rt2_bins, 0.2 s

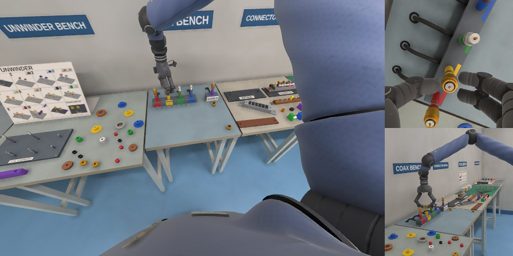R 836 15 106, -1 0 -100, -93 -37 1, 27, tips 0 -26 158, 15 24 160, -15 24 160. Base. Camera 133 -16 563, 63 -12 -77, -18 -98 0

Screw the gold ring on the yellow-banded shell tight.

0 128 128 127 128 128 208 209 128 128 128 128 128 128 128 128 128 128 128 128
